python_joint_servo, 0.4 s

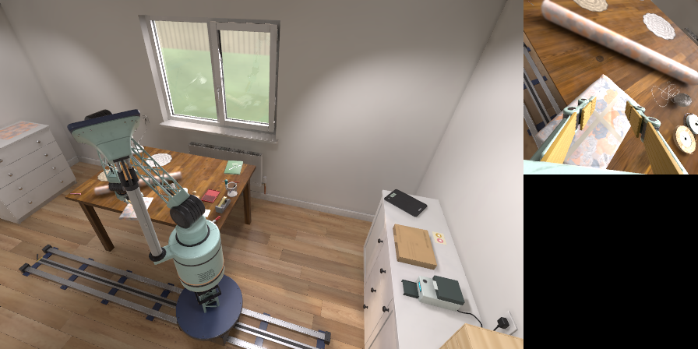R joints -32 48 125 58 -29 -32, 730 272 86, 52 -16 -84, 2 -98 19, 75. Torso joints 156. Base. Camera -1051 132 1438, 70 -38 -60, -48 -88 0
arm.servo_j([-0.555, 0.846, 2.174, 1.013, -0.501, -0.559])
arm.gripper.move(0.075)
torso.move(0.156)
base.move(0.000, 0.000, 0.000)

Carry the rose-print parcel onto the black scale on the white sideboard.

arm.servo_j([-0.741, 0.894, 2.170, 1.356, -0.715, -0.897])
arm.gripper.move(0.064)
